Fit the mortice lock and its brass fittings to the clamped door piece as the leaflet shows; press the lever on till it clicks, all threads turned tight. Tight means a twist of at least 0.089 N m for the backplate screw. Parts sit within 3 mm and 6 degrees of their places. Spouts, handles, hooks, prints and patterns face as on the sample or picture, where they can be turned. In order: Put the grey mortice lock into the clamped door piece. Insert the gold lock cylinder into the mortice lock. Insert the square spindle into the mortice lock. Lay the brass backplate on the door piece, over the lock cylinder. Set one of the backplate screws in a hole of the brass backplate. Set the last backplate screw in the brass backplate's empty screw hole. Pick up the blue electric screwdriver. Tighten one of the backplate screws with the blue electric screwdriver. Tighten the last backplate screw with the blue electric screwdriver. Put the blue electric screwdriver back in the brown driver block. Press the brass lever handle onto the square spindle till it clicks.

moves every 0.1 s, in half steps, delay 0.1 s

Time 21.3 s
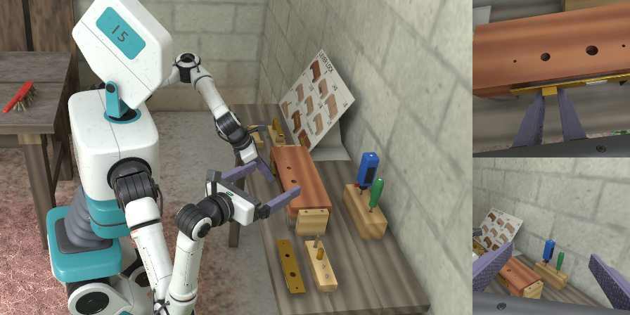C537 R541698493569507572572494431128e484767443 L552772589559580509515500401021e475706648

L512496501
L507496501
hold
L506496499
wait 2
L504496500
L504500498500500500516
R499500498
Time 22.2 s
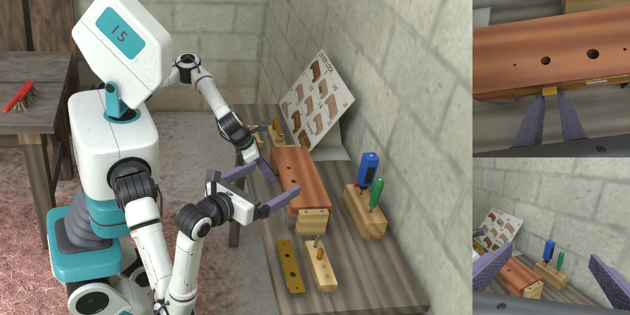C537 R540697493569507572572494431128e484767443 L553772589559580509515500401021e475706647

R502500499 L503498501
Le498492501
hold
hold
hold
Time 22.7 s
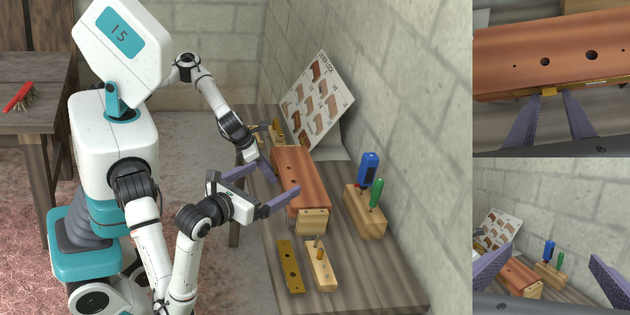C537 R541697492569507572572494431128e484767443 L553772589559580508515500401037e475705647

hold
R500500500 L492500502
L479494499
L464478495
L460458495
L467438496
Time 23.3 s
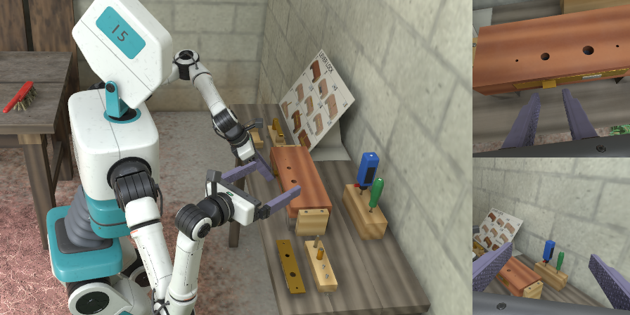C537 R541697492569507572572494431128e484767443 L548768588560580509515500401037e474703648

L479424497
L483424497
L488432497
L491450500e488470497
L496468500
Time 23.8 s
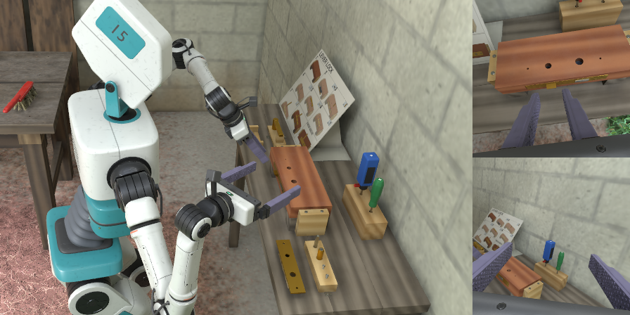C537 R540697492569507572572494431128e484767443 L543749587560580509515499401037e470694650

L497484499
hold
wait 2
B500500497
B500500486
B500500470
